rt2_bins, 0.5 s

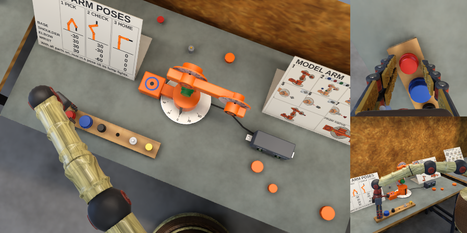R 483 717 56, 0 1 -100, 94 -35 -1, 46. Base. Camera 405 253 1417, 16 6 -99, 36 -93 0

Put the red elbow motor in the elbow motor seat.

0 128 128 128 128 128 128 215 128 128 128
